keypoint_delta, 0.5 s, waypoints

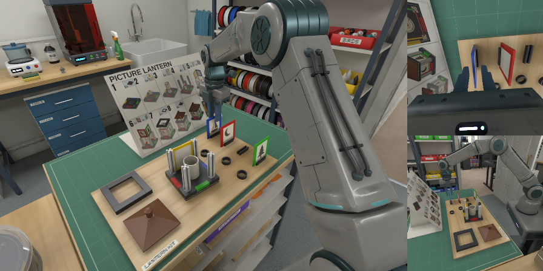R 31 396 694, 0 100 0, 68 0 -73, 24. Camera 492, -1 57 82, 100 2 0

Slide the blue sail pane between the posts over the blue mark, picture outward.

R500510499497500504503500497
